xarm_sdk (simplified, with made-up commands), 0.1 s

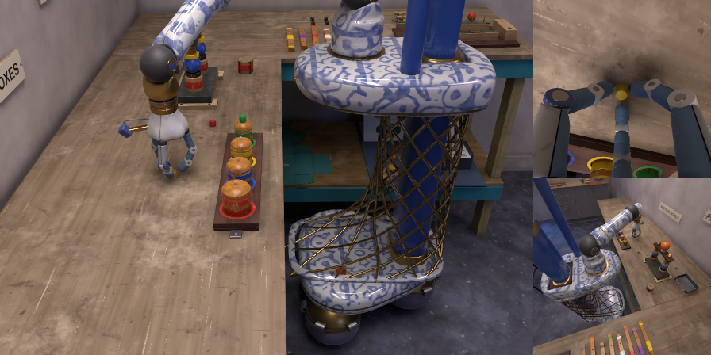R 512 418 861, 0 0 -100, -14 -99 0, 24, tips 0 -21 146, 17 10 146, -17 10 145. Base. Camera 252 1452 1517, 4 -83 -55, -100 -3 -2
arm.set_servo_cartesian([512.2, 418.0, 861.2, 179.8, 0.1, -8.1])
arm.set_gripper_position(146)
arm.move_thumb(0.0, -20.9, 145.9)
arm.move_index(17.3, 10.0, 145.6)
arm.move_middle(-17.1, 9.9, 145.5)
base.move(0.0, 0.0, 0.0)

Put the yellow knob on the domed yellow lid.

arm.set_servo_cartesian([512.4, 418.2, 853.9, 179.8, 0.0, -8.1])
arm.set_gripper_position(175)
arm.move_thumb(0.0, -23.0, 146.2)
arm.move_index(19.4, 11.5, 146.7)
arm.move_middle(-20.0, 11.2, 146.3)
base.move(0.0, -0.1, 0.0)
